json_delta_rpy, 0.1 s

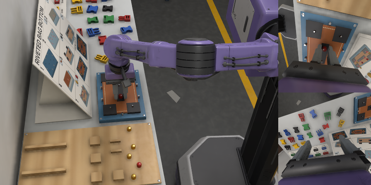R 598 -266 1104, 0 0 -100, 0 100 0, 94. L 529 99 891, 0 0 -100, 100 7 0, 22. Base. Camera 510 1043 1848, -3 -70 -71, -100 4 1

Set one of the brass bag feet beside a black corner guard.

{"left": {"position": {"x": 0.0, "y": -0.1, "z": 6.6}, "grip": 0.31}}
